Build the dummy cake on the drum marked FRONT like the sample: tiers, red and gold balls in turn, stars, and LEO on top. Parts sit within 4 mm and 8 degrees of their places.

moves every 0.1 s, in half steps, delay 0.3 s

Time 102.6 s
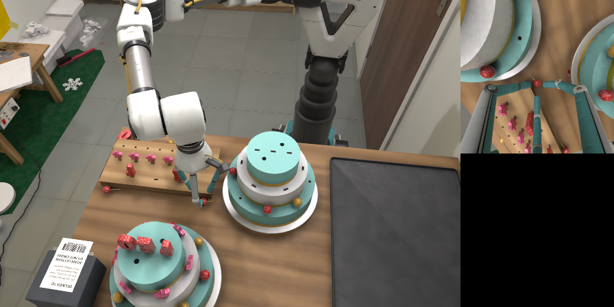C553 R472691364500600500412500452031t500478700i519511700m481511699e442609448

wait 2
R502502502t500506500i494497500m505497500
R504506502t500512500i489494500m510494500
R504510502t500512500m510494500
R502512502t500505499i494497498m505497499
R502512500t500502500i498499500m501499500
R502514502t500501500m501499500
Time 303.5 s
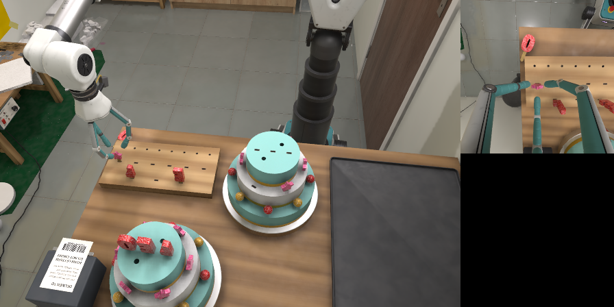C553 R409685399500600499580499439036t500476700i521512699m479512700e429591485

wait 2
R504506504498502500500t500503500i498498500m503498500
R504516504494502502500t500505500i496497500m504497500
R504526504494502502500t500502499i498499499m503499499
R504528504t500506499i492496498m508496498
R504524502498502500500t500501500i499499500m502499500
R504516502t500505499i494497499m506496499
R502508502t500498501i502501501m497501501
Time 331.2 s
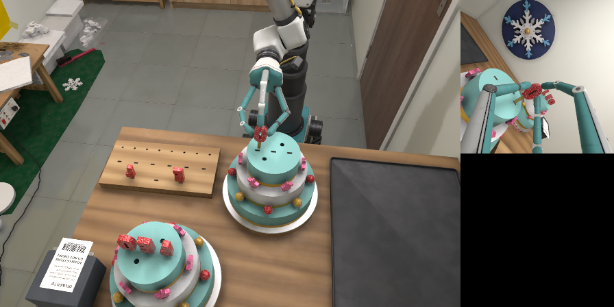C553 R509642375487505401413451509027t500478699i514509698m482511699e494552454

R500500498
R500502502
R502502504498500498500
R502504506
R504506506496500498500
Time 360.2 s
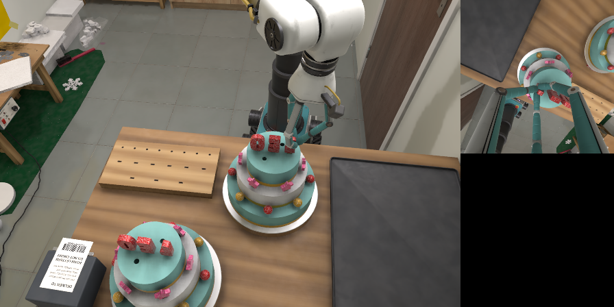C553 R529647370493600501402493517003t500497698i509503699m490504699e488570447

Rt500504499i494497498m506497498
Rt500501499i498499499m502499499
Rt500499500i501500500m499500500
Rt500499500i501501500m499501500
Rt500498500i501501500m498501500
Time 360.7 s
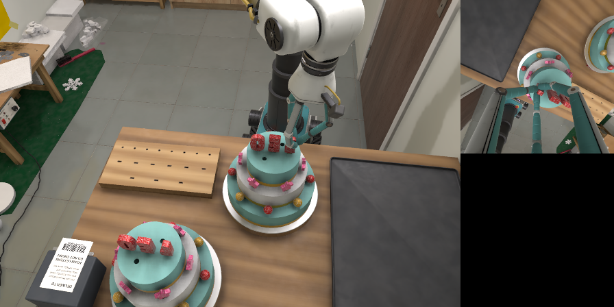C553 R529647370493600500402493517003t500497698i509503699m490504699e488570447

Rt500497500i502501500m498501500
Rt500492500i504503500m496503500
Rt500488500i507505500m493505500
Rt500489501i505504500m495504500
Ri503503500m498502500
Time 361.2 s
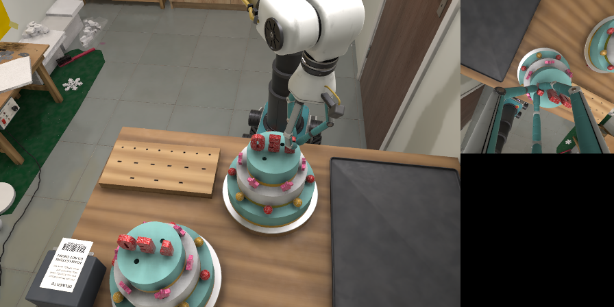C553 R529647370493600500402493517008t500494699i511504699m487506699e488570447

hold
Rt500499500i500501500
hold
R502496502
hold
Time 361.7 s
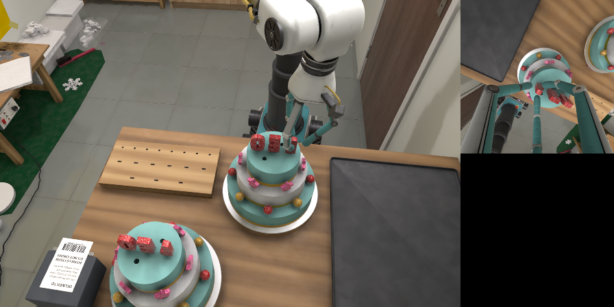C553 R529647370493600500402493517027t500481700i517509699m482510699e488570447

R502492502
R504488502
R504480502
R506464502
R508416502
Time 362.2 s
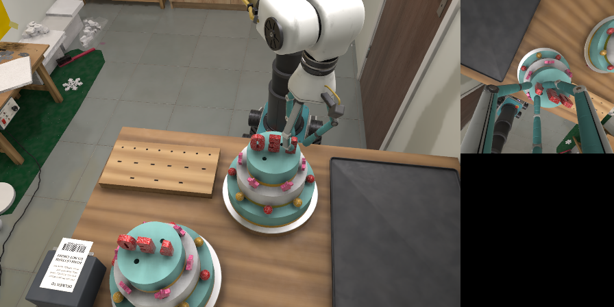C553 R529647370493600500402493517027t500480699i517510699m482510699e488570447

R512370502
R512360502
R512386506
R508432504
R504466502
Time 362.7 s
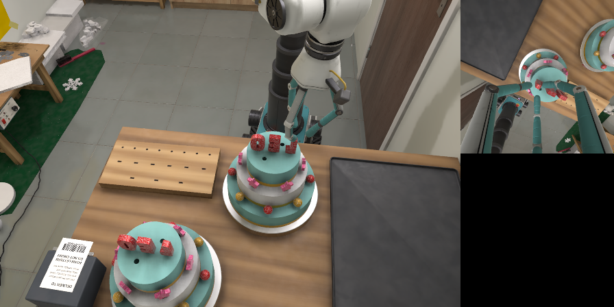C553 R529636370493600500402493517027t500480699i517510699m482510699e490566448

hold
hold
hold
hold
hold
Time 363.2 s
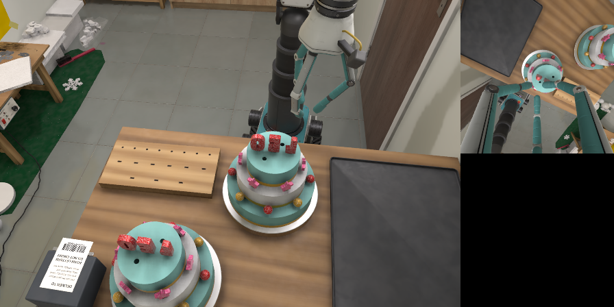C553 R531621370493600500402494517027t500480699i517510699m482510699e496562450

hold
hold
hold
hold
hold
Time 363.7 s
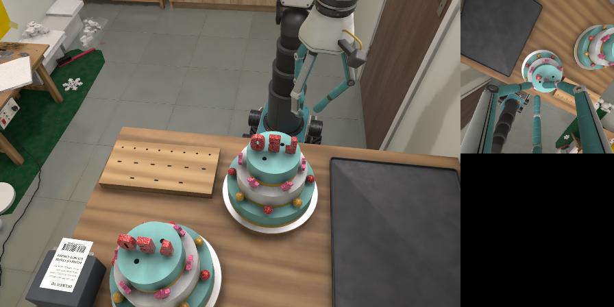C553 R531621370493600500402493517027t500480699i517510699m482510699e496562450

hold
hold
hold
hold
hold
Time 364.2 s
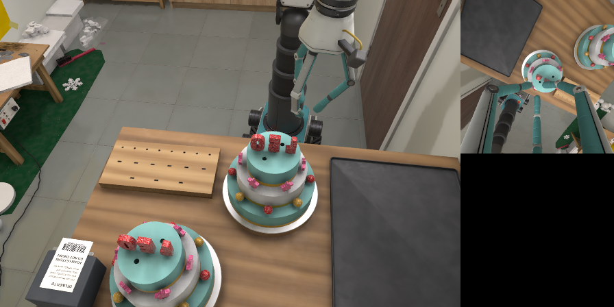C553 R531621370493600500402493517027t500480699i517510699m482510699e496562450

done
